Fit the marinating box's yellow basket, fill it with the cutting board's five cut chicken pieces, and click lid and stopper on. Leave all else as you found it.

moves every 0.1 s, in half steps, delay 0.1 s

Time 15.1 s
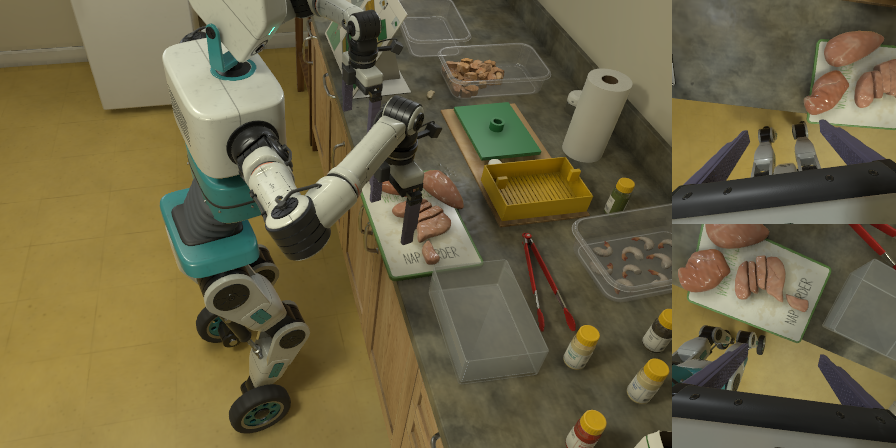C545 R532720475500600500542500409128e487666417 L518723565500600500542500409128e481669630

hold
B500500498
B500500494
B500500489
B500500484
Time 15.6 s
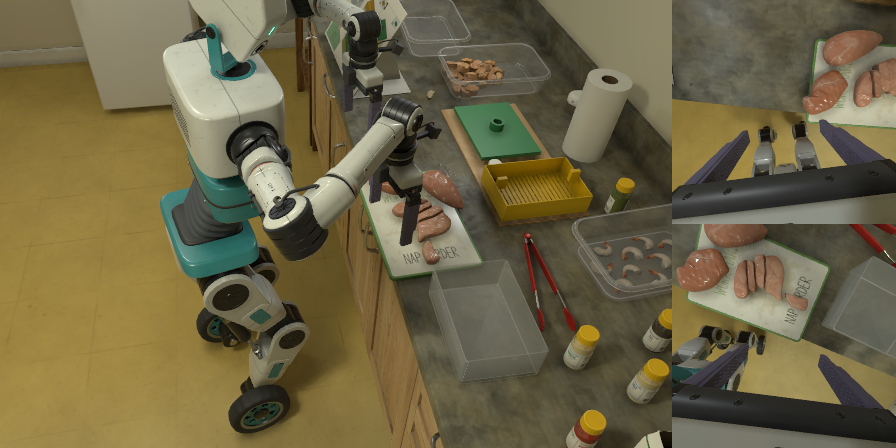C545 R531720474500600500541500409128e486666416 L518723564500600500541500409128e482669629

B500500478
B500500472
R499500499 B500500466
B500500461
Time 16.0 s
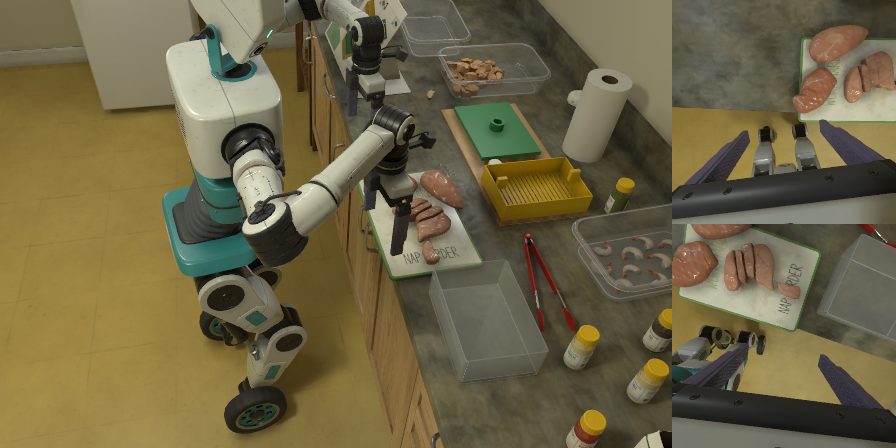C545 R527720467500600500534500406128e478666413 L520723558500600500535500406128e488669626

L500500497 B500500457
B500500452
B500500447
B500500443
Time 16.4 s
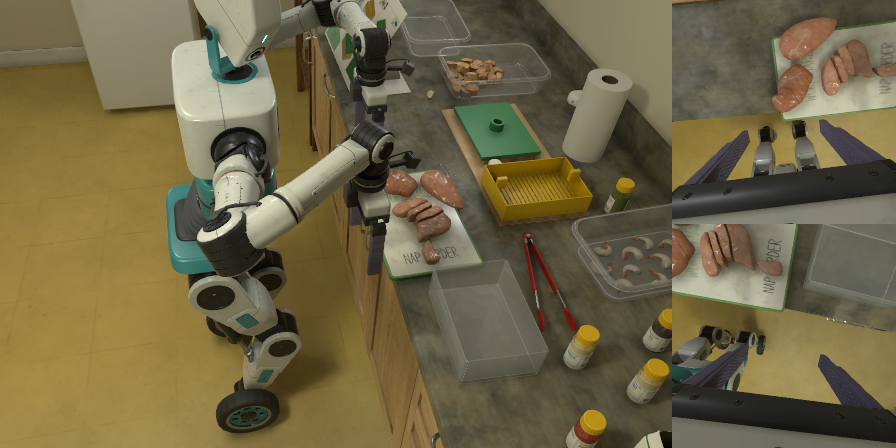C545 R516720454500600500521500402128e461666408 L522723545500600500521500402128e499669617

R499500499 B500500439
B500500435
B500500432
B500500429
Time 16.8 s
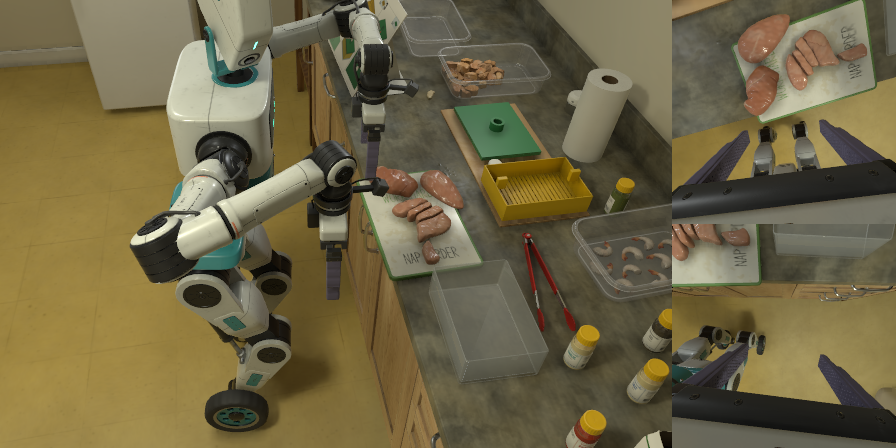C545 R498720439500600500502500400128e436667404 L522723527500600500502500400128e513669602

B500500426
B500500423
B500500421
B500500419
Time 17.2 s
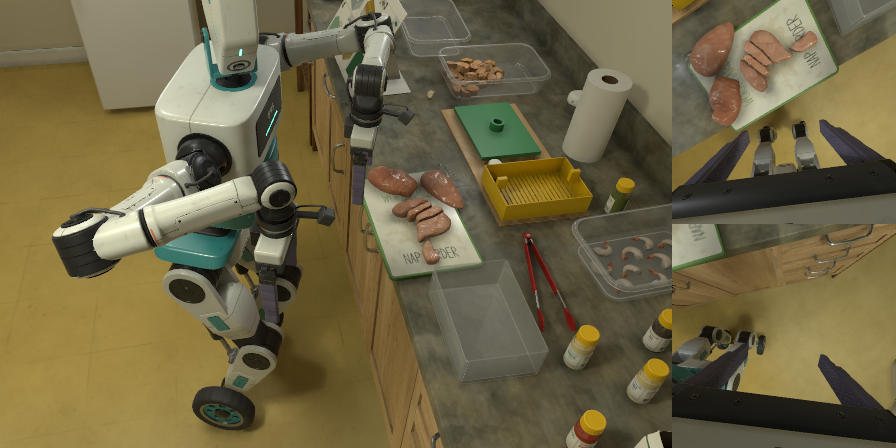C545 R474720425500600500479500402128e406667406 L518723506500600500479500402128e526669582

B500500417
B500500416
B500500416
B500500415
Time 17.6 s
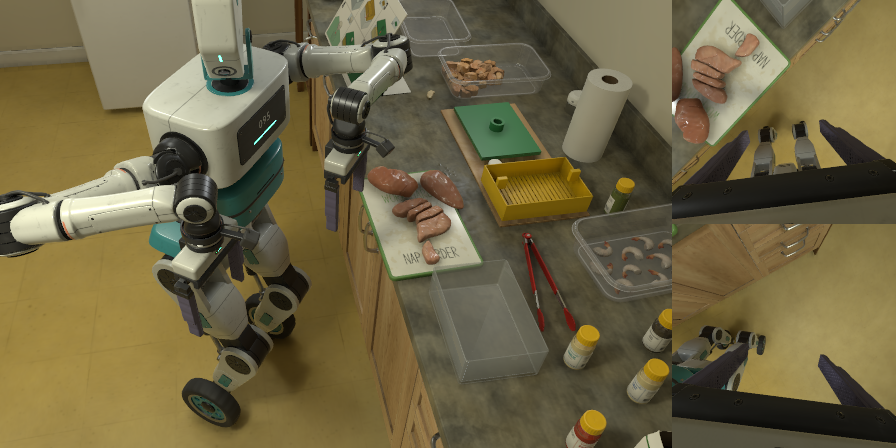C545 R444720418500600500455500411128e374667416 L507723484500600500455500411128e534669556

B500500415
B500500416
B500500417
B500500417
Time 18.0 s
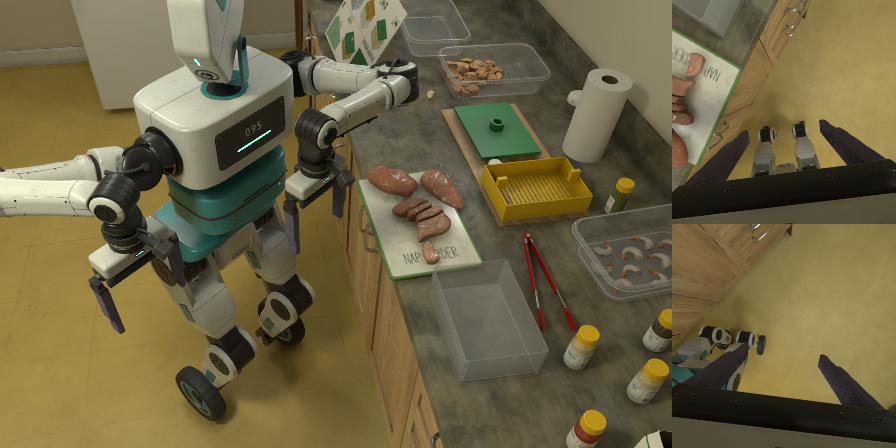C545 R413720418500600500433500426128e345667434 L491723466500600500433500425128e536669528

B500500419
B500500421
B500500423
B500500426
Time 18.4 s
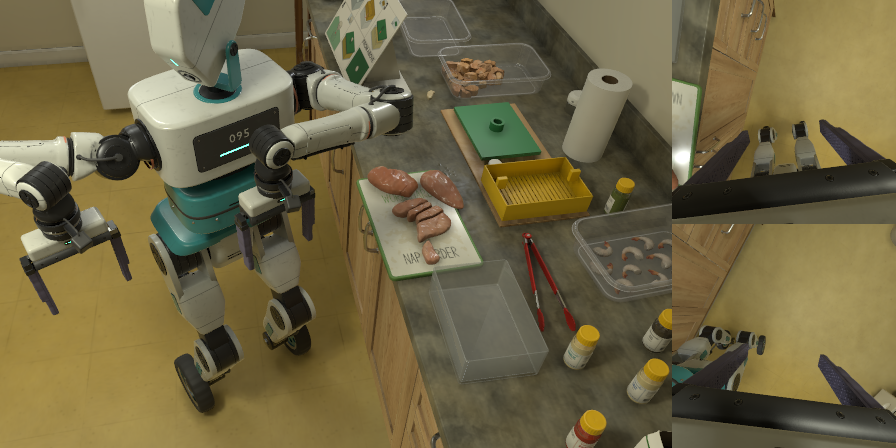C545 R385720425500600500417500444128e322667458 L472723453500600500417500444128e530669502

B500500429
B500500432
B500500435
B500500439
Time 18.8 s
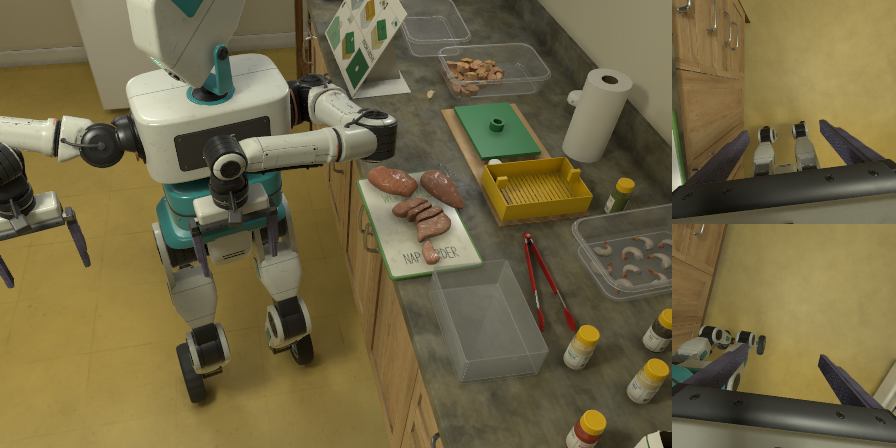C545 R362720438500600500407500463128e308667484 L453723446500600500407500463128e520669481

B500500443
B500500447
B500500452
B500500457
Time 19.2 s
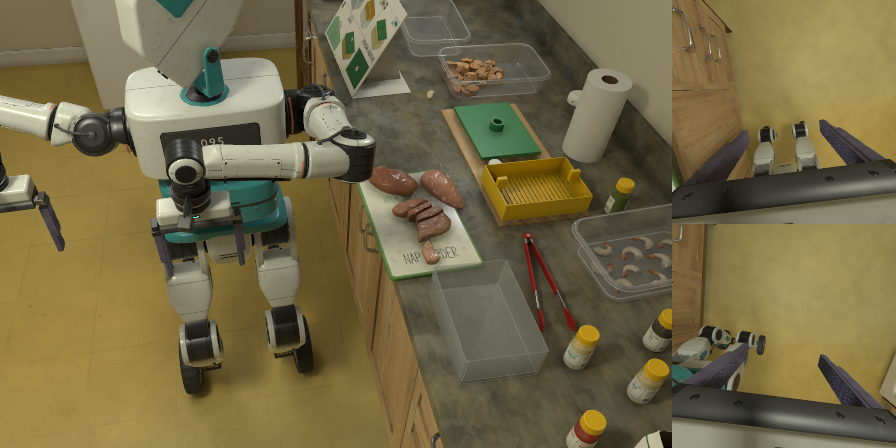C545 R346720451500600500402500480128e300667506 L437723443500600500402500480128e509669466

B500500462
B500500467
R501500499 B500500472
B500500478
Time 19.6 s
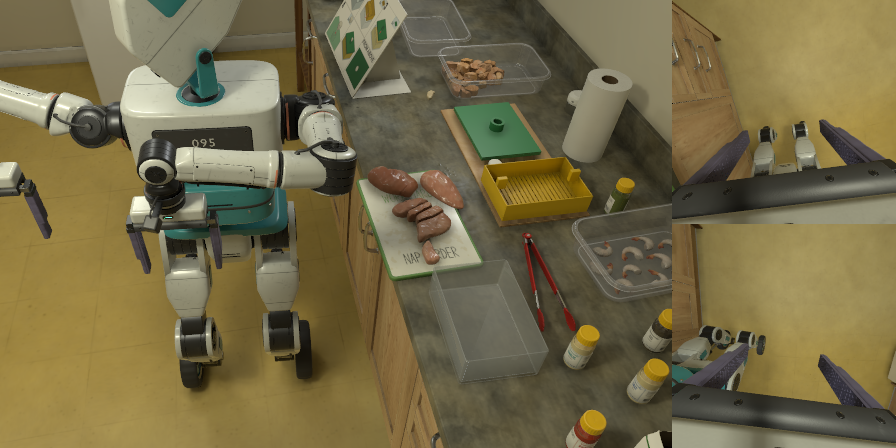C545 R337720460500600500400500491128e298667522 L427723443500600500400500491128e500669457

L501500499 B500500483
L503500500 B500500489
B500500494
B501500501
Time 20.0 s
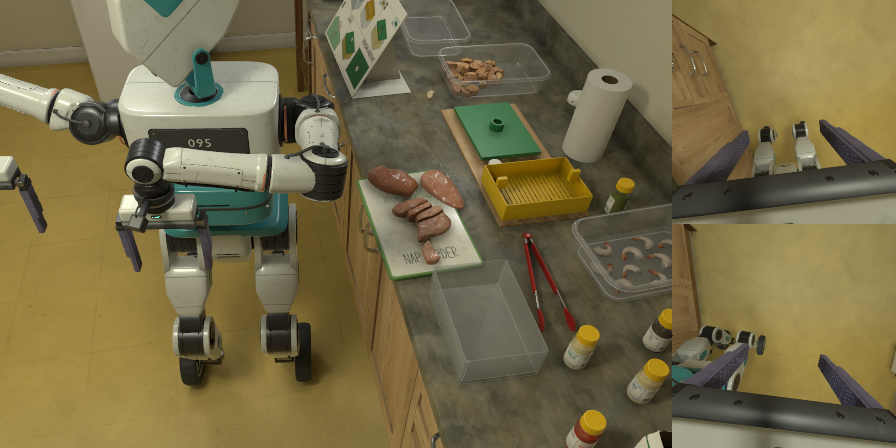C545 R334720465500600500400500496128e297666529 L423723443500600500400500495128e496669453

B503500509
B506500517
B510500525
R501500496 L501500499 B514500534
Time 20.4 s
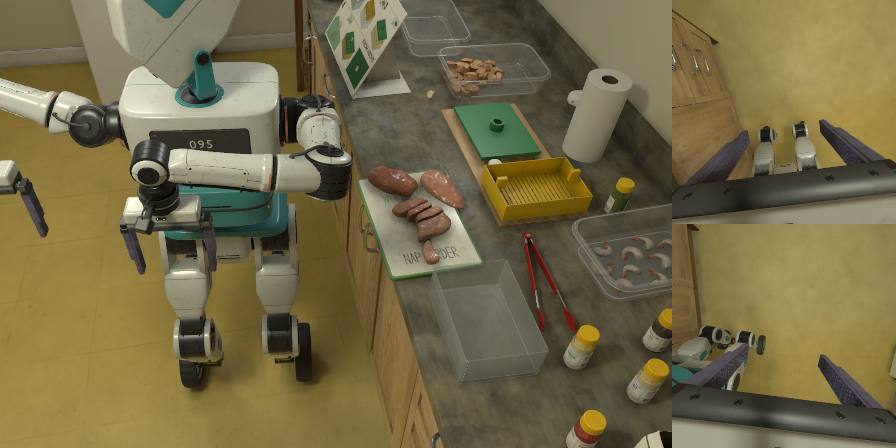C545 R336720460500600500400500492128e297666524 L426723441500600500400500492128e498669453

B516501542
B519501549
B521501555
B523501561
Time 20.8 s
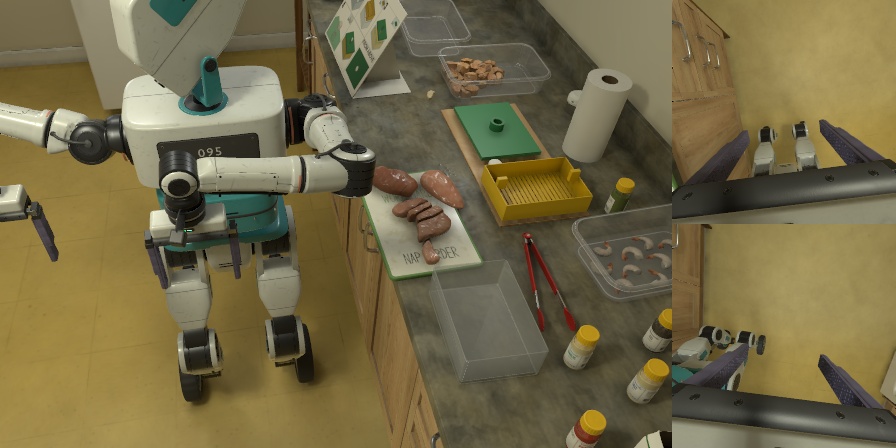C545 R349720440500600500402500479128e301666500 L440723434500600500402500478128e509669455

B525502567
R503500500 L503500500 B528502571
B529502575
B530502578
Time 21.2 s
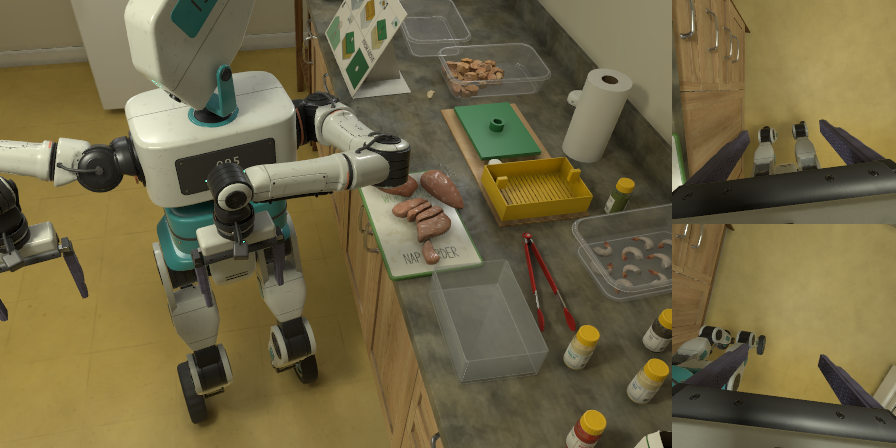C545 R372720414500600500409500459128e312666464 L463723427500600500409500459128e525669462

B530502580
B531502581
B531503581
B531503580
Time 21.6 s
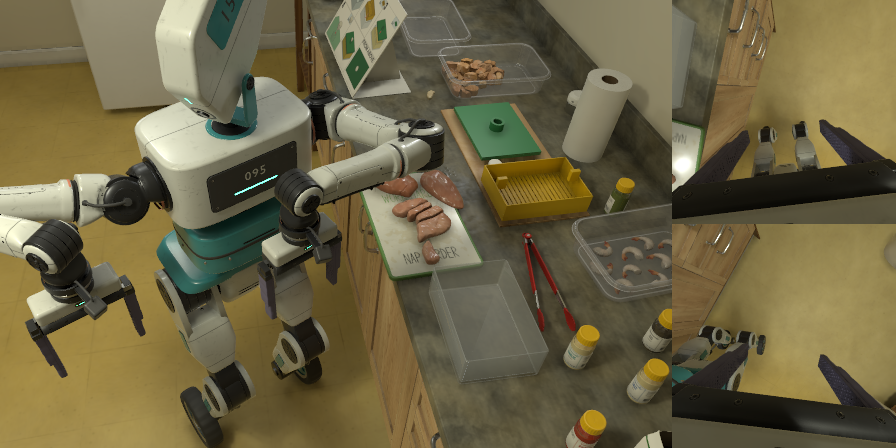C545 R406720390500600500422500438128e335666424 L491723425500600500422500437128e542669474

B530502579
B529502576
B527502573
B526502568
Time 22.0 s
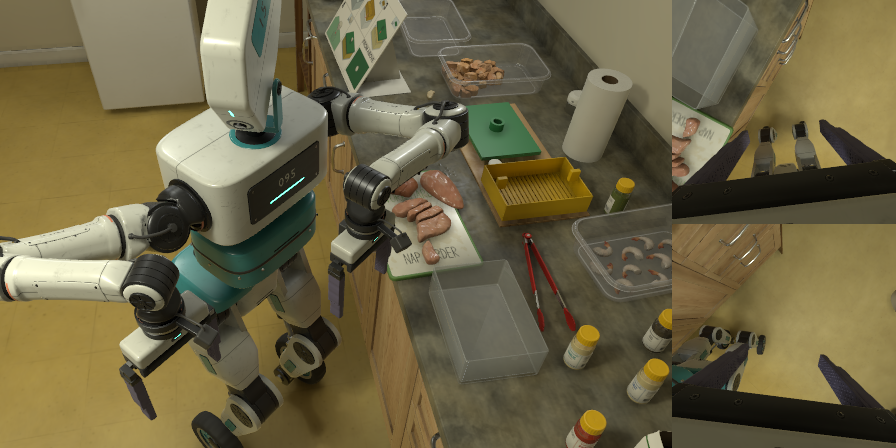C545 R444720376500600500439500421128e367666392 L518723430500600500439500421128e556669490

B524501563
B522501558
B520501552
B517501544
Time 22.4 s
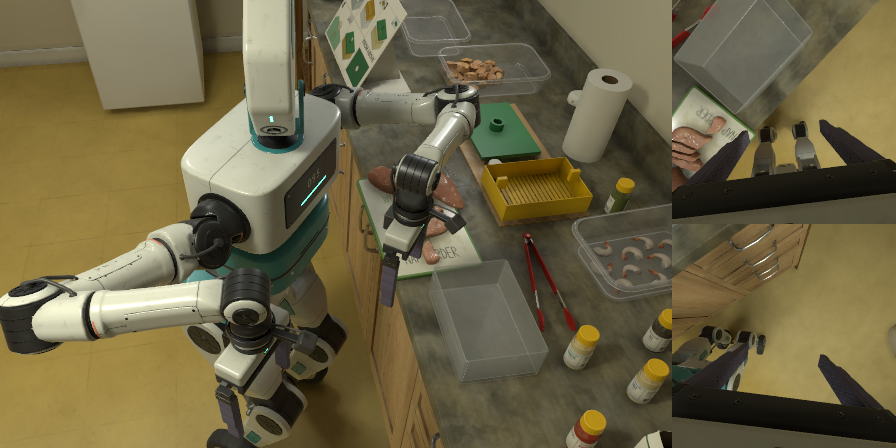C545 R476720371500600500455500411128e398666372 L537723438500600500455500411128e564669505

B514500536
R497500500 L499500499 B511500529
B508500521
L499500499 B504500512
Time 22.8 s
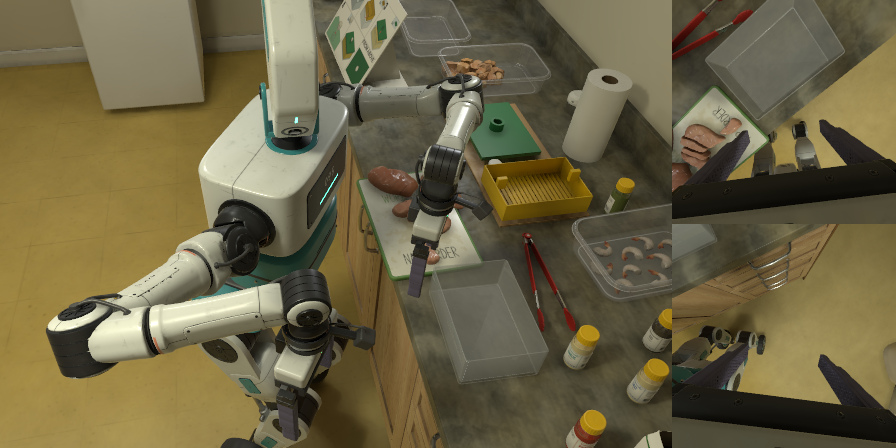C545 R493720371500600500464500407128e418666363 L548723444500600500465500406128e568669515

R497498500
hold
hold
hold
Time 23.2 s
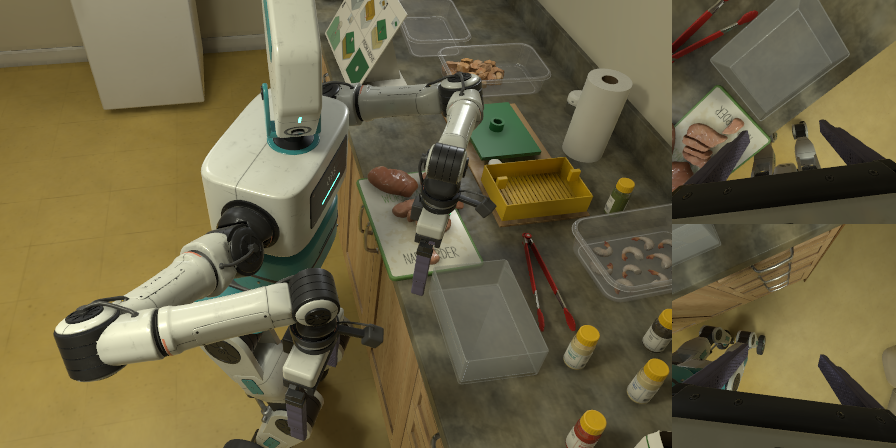C545 R495720371500600500466500406128e421666362 L548723445500600500466500406128e568669516

L513500518500496500460
L528500540500492500460
L544502561500490500460
L552502575500488500500
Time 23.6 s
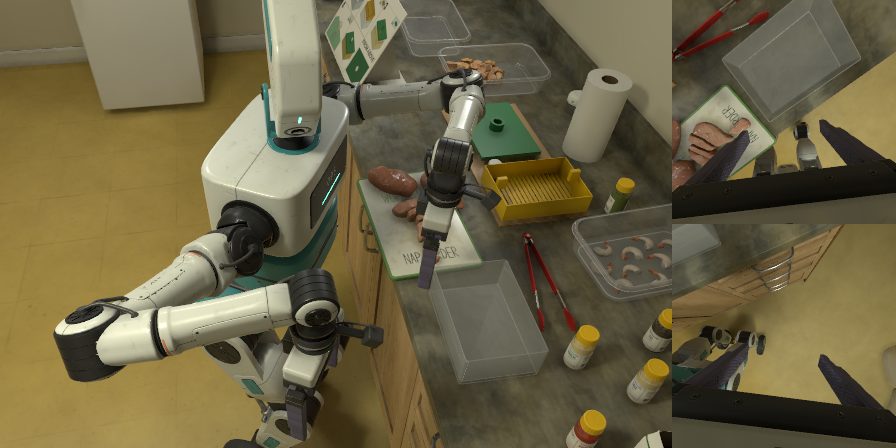C545 R495720371500600500466500406128e421666362 L553723451500600500470500405128e569669521

L558502584500486500500
L559502585501484501460
L560502587503484500460
L559502588503486500476
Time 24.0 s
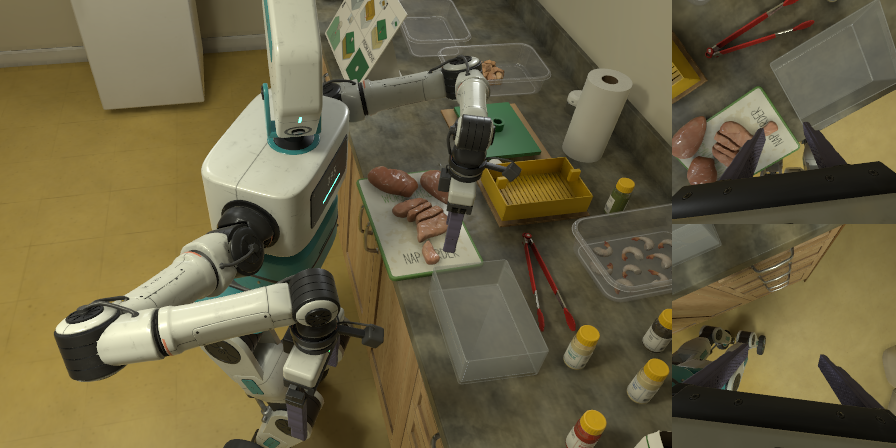C545 R495720371500600500466500406128e421667362 L565723469500600499480499402060e573673540

L559502588501484501500e487496586
L560502587500484500500e478486586
L560502587501486499500e478498578
L560502587501486499500e480510568
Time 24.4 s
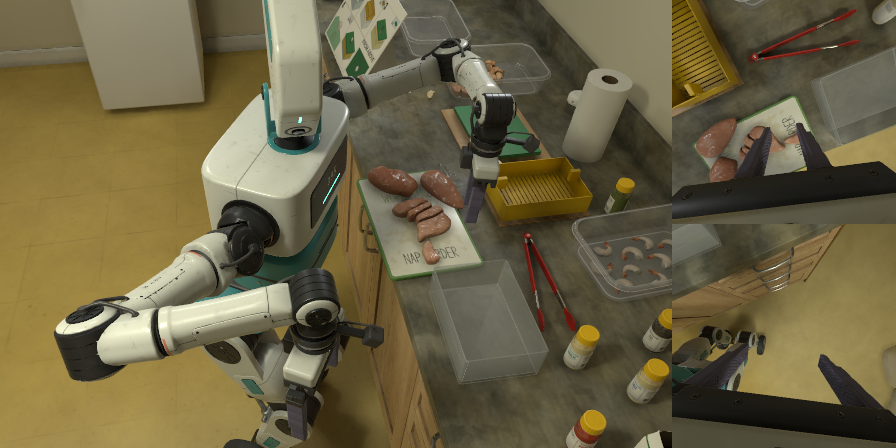C545 R495720371500600500466500406128e421666362 L579724488500600499492499400046e570673559

L560502587501484499500
L560502587503484500500
L560502587503484500500
L559502585500484500500
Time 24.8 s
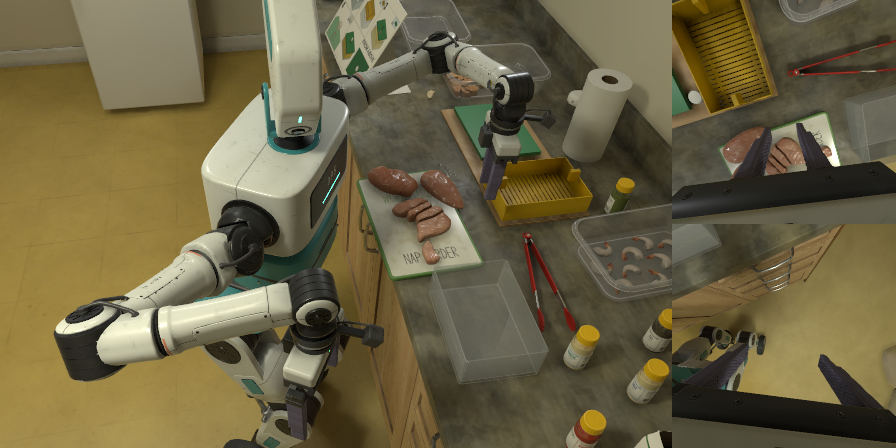C545 R495720371500600500466500406128e421666362 L592724507500600500504500400046e566676573

L558502584500486500500
L555502578501486499500
L545502565501488499500
L534502548501492499500
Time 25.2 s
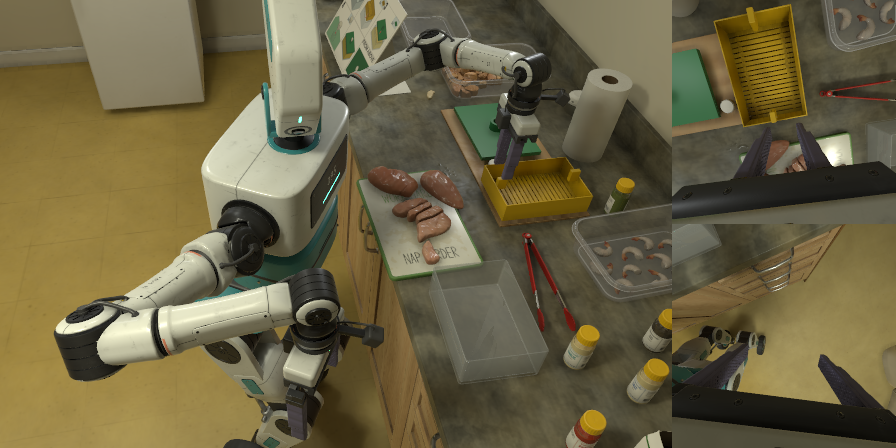C545 R495720371500600500466500406128e421666362 L604725525499600499515499401046e561679582

L518500527
L504500507501498499500
hold
hold
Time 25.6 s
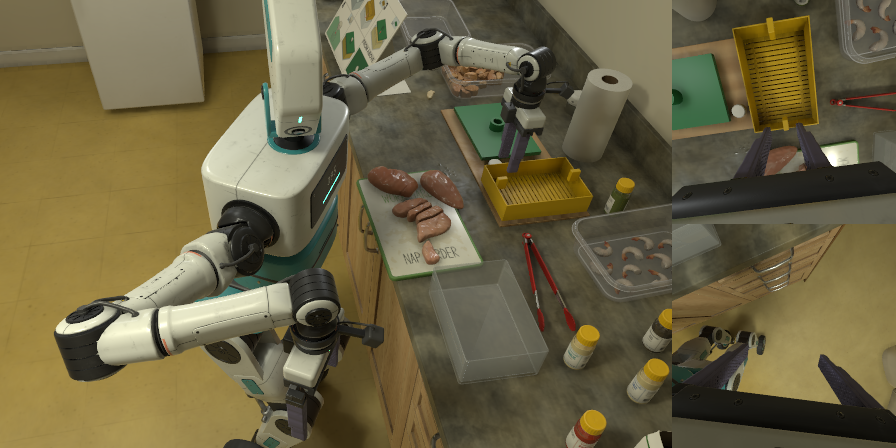C545 R495720371500600500466500406128e421666362 L607725530500600500517500402046e560680584

hold
hold
L501522496e497500503
L501546496
L500562497
